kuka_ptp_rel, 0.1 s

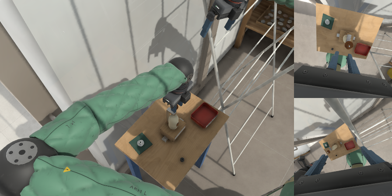R joints 62 46 -45 124 -97 105 -104, 663 -180 457, 14 22 -97, -14 -96 -24, 110. L joints 101 36 -113 123 88 -71 93, 601 63 271, -1 0 -100, 13 -99 -1, 27. Torso joints 778. Camera 266 428 1100, 45 -31 -84, -64 -77 -6

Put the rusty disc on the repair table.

R: PTP_REL {A1 0.00, A2 -0.01, A3 -0.01, A4 0.05, A5 -0.01, A6 0.01, A7 0.05}
L: PTP_REL {A1 -0.12, A2 -0.34, A3 0.16, A4 -0.65, A5 -0.06, A6 0.01, A7 -0.76}
